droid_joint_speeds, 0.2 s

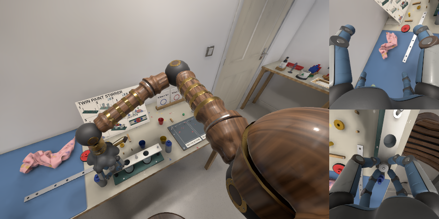R joints 17 93 -106 120 85 -75 -44, 471 66 117, 0 0 -100, -84 54 0, 39, tips 0 -29 179, 29 -1 179, 0 29 179, -29 0 178. L joints 105 53 -65 116 -80 79 -119, 556 536 310, 66 -53 -54, -56 -82 12, 195, tips 0 110 179, 110 0 179, 0 -110 179, -110 0 179. Torso joints 341. Base. Camera 108 -36 771, 64 -35 -68, -48 -88 0

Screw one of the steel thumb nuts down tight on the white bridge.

[0.01, 0.06, -0.01, 0.03, 0.03, 0.06, -1.81, 0.80, 0.000, 0.000, 0.000, 0.000, 0.000, 0.000, 0.000, 0.000, 0.000, 0.000, 0.000, 0.000, -0.01, 0.02, 0.02, 0.00, 0.02, 0.00, 0.02, 0.00, 0.000, 0.000, 0.000, 0.000, 0.000, 0.000, 0.000, 0.000, 0.000, 0.000, 0.000, 0.000, -0.016, 0.000, 0.000, 0.00]
